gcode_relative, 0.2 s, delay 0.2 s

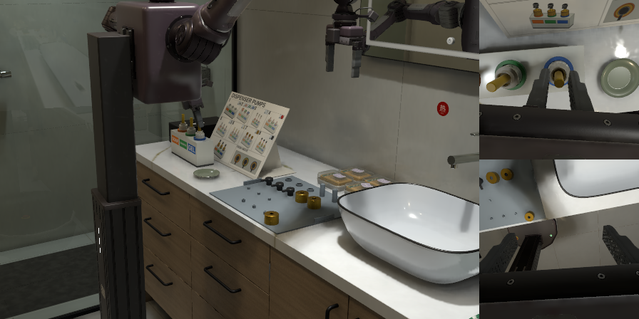R 460 -317 499, 0 0 -100, 0 -100 0, 110. L 378 534 171, 26 -2 -97, -9 -100 0, 24. Base. Camera -518 -1685 746, 42 86 -29, 90 -44 0

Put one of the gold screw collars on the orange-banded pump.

T1 G91 G1 X-0.4 Y-0.1 Z0.1
T2 G91 G1 X2.2 Y-10.9 Z18.1 A0.0 B0.0 C0.0 S58.6
